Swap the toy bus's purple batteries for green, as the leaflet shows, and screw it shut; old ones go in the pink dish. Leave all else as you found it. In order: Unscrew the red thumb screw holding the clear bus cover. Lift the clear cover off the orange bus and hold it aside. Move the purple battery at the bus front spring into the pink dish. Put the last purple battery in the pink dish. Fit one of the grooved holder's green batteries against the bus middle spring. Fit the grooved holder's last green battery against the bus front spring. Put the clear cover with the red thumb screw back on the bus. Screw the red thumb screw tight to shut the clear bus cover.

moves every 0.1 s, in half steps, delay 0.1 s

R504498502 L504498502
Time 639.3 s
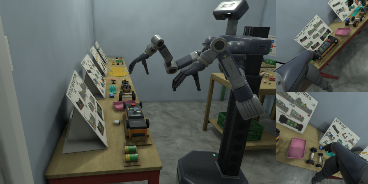C520 R503578572500600500400500508096t515488623i521606624m504606625r487607622l472604602e565577619 L560572474500600500600500492096t515512623i521394624m504394625r487393622l472396602e623582444

R504496502 L502496501
R501488503e500488500 L502488501e498490499
R501478503e500478500 L503476504e499478502
R503466504e500468500 L503466504e499468502
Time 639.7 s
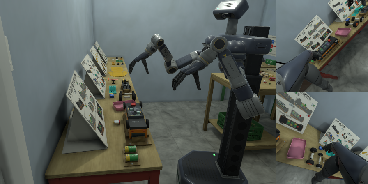C520 R503576572501600500400501508096t515488623i521606624m504606625r487607622l472604602e565576619 L560570474500600500600500492096t515512623i521394624m504394625r487393622l472396602e623581443

R504458502e500460500 L504458502e498460499
R502450501e496454498 L502450501e497452496
R502448501e497452496 L502448501e492452498
R504452502e498454499 L501452503e491456500
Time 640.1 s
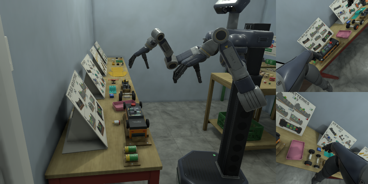C520 R503567572500600500400500508096t515488623i521606624m504606625r487607622l472604602e565567619 L560560474500600500600500492096t515512623i521394624m504394625r487393622l472396602e623572443

R503456504e500458500 L503456504e496460500
R503458504e500460500 L504458502e497460501
R502460501e500462500 L504460502e502460501
R502460501e500460500 L504458502e500460500
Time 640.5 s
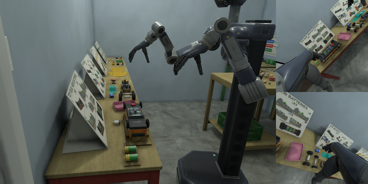C520 R503556572500600500400500508096t515488623i521606624m504606625r487607622l472604602e565555619 L560550474500600500600500492096t515512623i521394624m504394625r487393622l472396602e622560443

R502458501e500458500 L503456504e496460500
R503458504e500460500 L501458503e500460500
R503458504e500460500 L502458501e502460501
R504458502e500458500 L504458502e500458500
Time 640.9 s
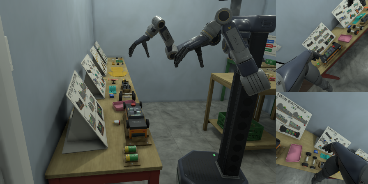C520 R503547572501600500400501508096t515488623i521606624m504606625r487607622l472604602e565546619 L560541474500600500600500492096t515512623i521394624m504394625r487393622l472396602e622551443

R504458502e500458500 L503458504e498460499
R503458504e500460500 L503458504e500460500
R501456503e501458498 L504456502e497458501
R502458501e500458500 L504456502e500458500
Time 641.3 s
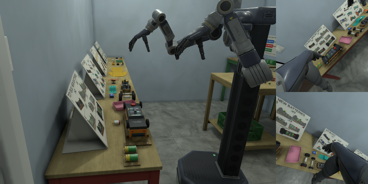C520 R503539572500600500400500508096t515488623i521606624m504606625r487607622l472604602e565539619 L560533474500600500600500492096t515512623i521394624m504394625r487393622l472396602e622544443

R504458502e500458500 L501458503e500458500
R504458502e500458500 L501458503e500458500
R503458504e500460500 L504458502e502458501
R503466504e502464501 L504466502e505466503
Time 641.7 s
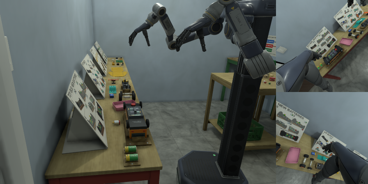C520 R503530572500600500400500508096t515488623i521606624m504606625r487607622l472604602e565530619 L560524474500600500600500492096t515512623i521394624m504394625r487393622l472396602e622535443

R504476502e504472502 L504476502e505476504
R504486502 L504486502
hold
hold
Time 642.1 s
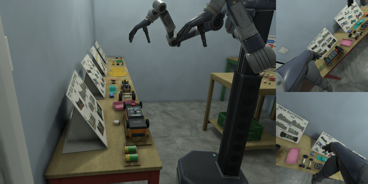C520 R503526572501600500400500508096t515488623i521606624m504606625r487607622l472604602e565524619 L560520474500600500600500492096t515512623i521394624m504394625r487393622l472396602e623530444

L501496503
hold
hold
B501502501
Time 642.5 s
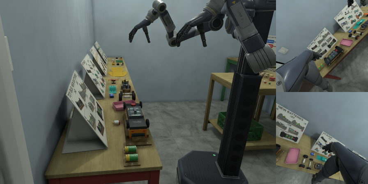C520 R503526572501600500400501508096t515488623i521606624m504606625r487607622l472604602e565524619 L560519474500600500600500492096t515512623i521394624m504394625r487393622l472396602e623530443

B505507503
B511515505
B516523508
B521531511
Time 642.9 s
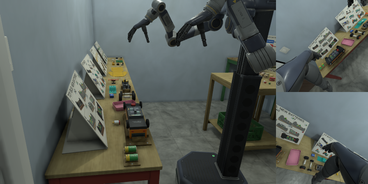C520 R499526566500600500400500506096t515488623i521606624m504606625r487607622l472604602e560524612 L557519468500600500600500493096t515512623i521394624m504394625r487393622l472396602e620530438

B525538513
B529543515
B532548517
B535552518
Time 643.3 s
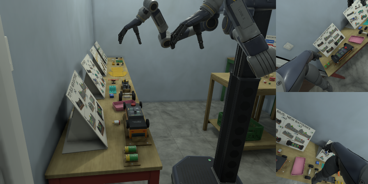C520 R485526540500600500400500502096t515488623i521606624m504606625r487607622l472604602e544524591 L547519446500600500600500498096t515512623i521394624m504394625r487393622l472396602e612529419

B537554519
B537556520
B538557520
B537556520
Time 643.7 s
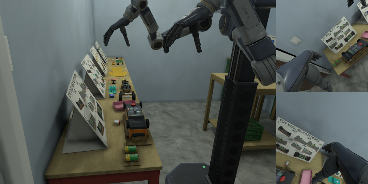C520 R470526511501600500400501497096t515488623i521606624m504606625r487607622l472604602e529524569 L537519420500600500600500503096t515512623i521394624m504394625r487393622l472396602e605530400

B536554519
B534551518
B532546516
B528541515
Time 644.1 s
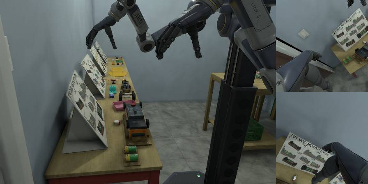C520 R456526479501600501400501491096t515488623i521606624m504606625r487607622l472604602e511524539 L529520391500600500600500509096t515512623i521394624m504394625r487393622l472396602e597530375

B524535512
B519528510
B514520507
B509513505
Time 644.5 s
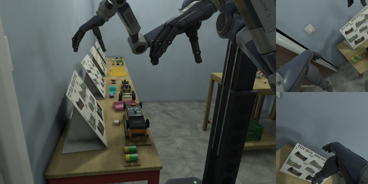C520 R448526458501600501401501487096t515488623i521606624m504606625r487607622l472604602e501524519 L524520373500600500599500512096t515512623i521394624m504394625r487393622l472396602e592529358

hold
hold
hold
B500500500
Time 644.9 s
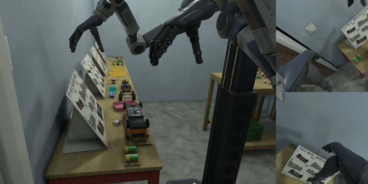C520 R448526456500600500401501487096t515488623i521606624m504606625r487607622l472604602e498524515 L524519371500600500599500513096t515512623i521394624m504394625r487393622l472396602e592529354

Ri501500500r500492501l500499501
Ri502500500m501500500r500462496l502480507
Rm502500500r502437471l505448498
Ri502500500m502500500r502447450l507438471
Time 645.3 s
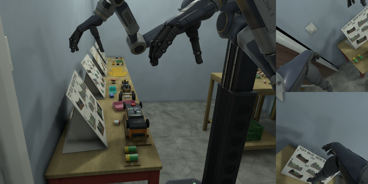C520 R447526455500600500401501487096t515488623i522605624m504606625r487581621l473592608e498524514 L523520371500600500599500513096t515512623i521394624m504394625r487393622l472396602e592530355

Rr502474452l505459452
Rl502486462
Rr501500491l500500483
hold
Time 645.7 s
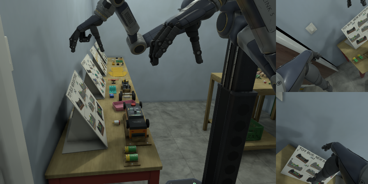C520 R448526456500600500401500487096t515488623i524605624m506606625r490540568l478538562e498524514 L523519371500600500599500513096t515512623i521394624m504394625r487393622l472396602e592529355

Rr500500498l500501497
Rl501501499 Li501500500r500508501l500501501
Rl501500499 Li502500500m501500500r500538496l502520507
Li502500500m502500500r502563471l505552498
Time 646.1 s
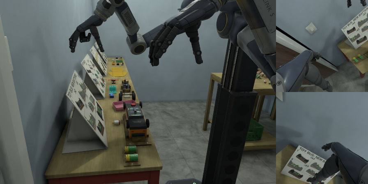C520 R447526455500600500401500487096t515488623i524605624m506606625r490540566l479539560e498524514 L523519371500600500599500513096t515512623i522395624m504394625r487407623l472401605e592529355

Lr502553450l507562471
Lr502526452l505541452
Lr501505473l502514462
Ll500500483
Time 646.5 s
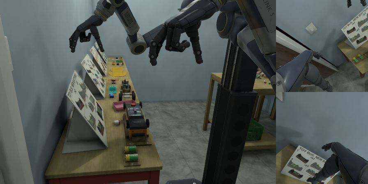C520 R448526456500600500401500487096t515488623i524605624m506606625r490540566l479539560e498524514 L523519371500600500599500513096t515512623i523394624m506394625r489460572l479462569e592529355

hold
R509508509t500508501i500489501m500492500 L488510505500502500500t500495501i501506501m500505500r500500498l501499498e500502500
R520522519500496500500t500512501i500485501m500488500 L463528511500506500500e502500501
R532542531500492500500t500512501i500487500m500488500 L444552519500510500500i500505501m500505500e503506504
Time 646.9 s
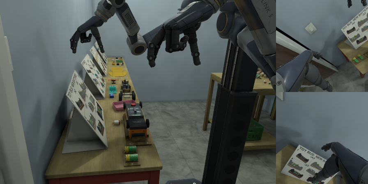C520 R449528457500600500401500486087t515495624i524595626m506599625r490540566l479539560e499527516 L520522372500600500599500511094t515508624i524400625m506398625r490460566l479461560e592529355

R543560543500490500500t500512500i500489500m500488500 L438574527500512500500t500495501m500501500l500500499e494526513
R552572552500490500500t500513500i500488500m500488500 L434590535499514502500t500498500m500502500e481550524
R558576555500490500500t500513500i500488500m500488500 L434598539499518502500e477560533
R561580557500488500500t500512500i500495500m500488500 L444602542499518502500e483560539
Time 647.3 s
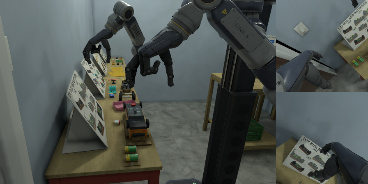C520 R460543467500600500402500478057t515510624i524580625m506584625r490540566l479539560e508543528 L505541378501600501600499500089t515505624i523401626m506400625r490460566l479461560e589538359

R561582557500488500500t500504500i500496500m500495500 L459604542499518502500e498560546
R561582557501488498500t500503500m500495500 L481604544499518502500e514560554
R559580558501488498500t500499500i500499500m500499500 L501604547499518502500e531560564
R560582559500486500500t500510499i499495500m500494499r500500499l500501499 L518604549499518502500
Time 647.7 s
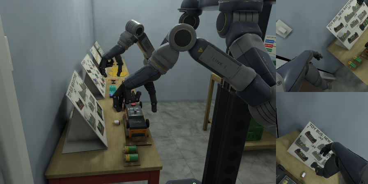C520 R472561479500600500405500469046t515516624i524577625m506577625r490540566l479539560e530560538 L500564387501600500599499487089t515505624i523401626m506400625r490460566l479461560e591551370

R561582557500486500500t500502500i500499500m500499500r500501500l500501500 L531602551499518502500
R553580555501488498500t500509499i500495499m500495499r500500499l500500499 L541596549499518502500
R542580552500488500500t500497500i500502500m500502500r500500501l500500501 L545584544499516502500
R536578549500488500500i500502500 L549568537500512500500e567496535
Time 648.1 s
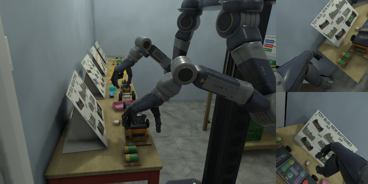C520 R482577490500600500408500461036t515522624i524573625m506573625r490540565l479539559e555569537 L506583396500600500597500475089t515505624i523401626m506400625r490460566l479461560e601558384

R536570544500490500500 L552550530500508500500e567478513
R541556538502492501500 L544530519501506498500e551478505
R550540529503494499500 L522512511503502499500
R543524521503496499500
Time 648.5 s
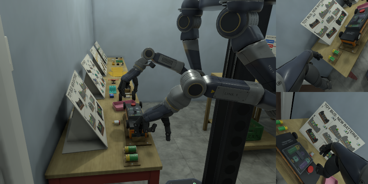C520 R491591499500600499411499455043t515518624i524576625m506576625r490540566l478539560e582569516 L515593401500600500595500470089t515505624i523401626m506400625r490460566l479461560e615555389

R522510511
hold
L502500501
hold
